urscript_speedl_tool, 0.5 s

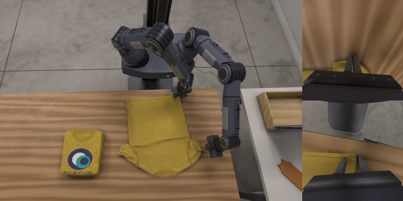R 237 1078 461, 0 100 0, 95 0 32, 38. L 372 1069 133, -20 98 -5, 6 -3 -100, 3. Base. Camera 1892, 6 93 37, 100 -6 0

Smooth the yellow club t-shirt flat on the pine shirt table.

speedl(in_tool([0.001, 0.001, 0.000, 0.00, -0.01, 0.00]), a=5) # right
rq_move(193) # right
speedl(in_tool([0.000, 0.000, 0.000, 0.00, 0.00, 0.00]), a=5) # left
rq_move(254) # left
set_base([0.000, 0.000, 0.000])
